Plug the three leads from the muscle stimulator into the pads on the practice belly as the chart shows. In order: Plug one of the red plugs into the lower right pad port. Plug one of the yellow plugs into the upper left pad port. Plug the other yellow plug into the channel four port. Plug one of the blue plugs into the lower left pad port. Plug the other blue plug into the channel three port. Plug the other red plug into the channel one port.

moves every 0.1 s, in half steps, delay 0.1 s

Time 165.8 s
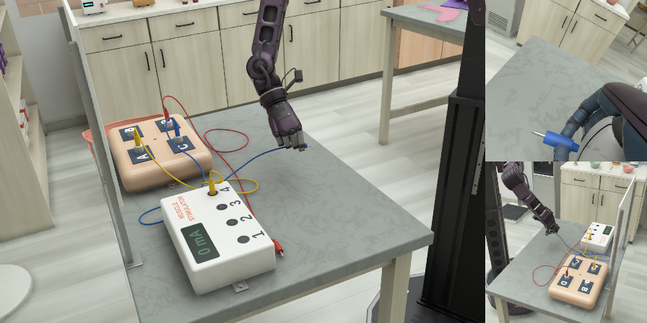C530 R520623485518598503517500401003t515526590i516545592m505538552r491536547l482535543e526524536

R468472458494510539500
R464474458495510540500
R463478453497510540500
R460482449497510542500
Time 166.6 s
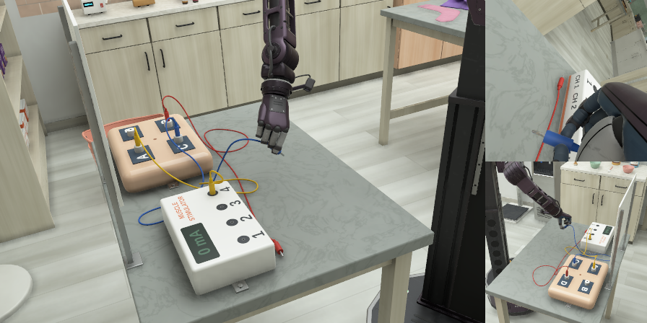C530 R503615467464593500503501400003t516526590i518545592m505538552r491536547l482535543e527528537

R456490446499510540500t501511494i500488491
R455488442499510542500t501513493i502487491
R455490442499510542500
R455492442499508542500
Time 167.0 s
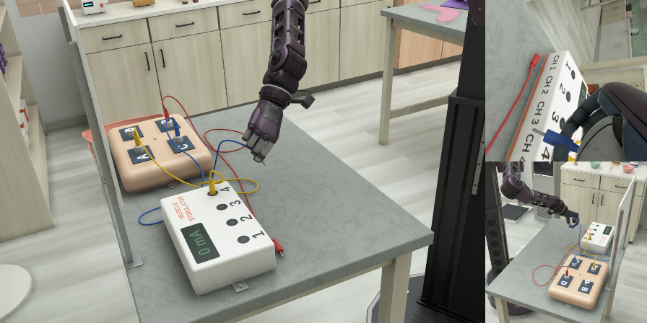C530 R493612457441581504496501400002t516527590i516545592m505538552r491536547l482535543e533547536

R455498444499508542500
R456504446501510543500
R458508448503510541500
R463510451504508539500
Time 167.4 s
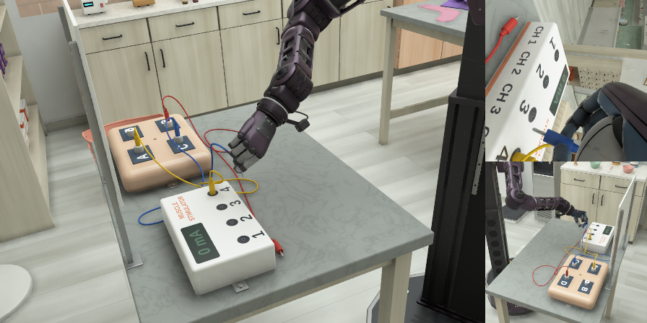C530 R483612448422562509489501401002t516527590i516545592m505538552r491536547l482535543e538565526

R467510456502506535500
R477510468502506527500
R485506477501504518500
R494502487500502510500t501511494i502488492r500500499
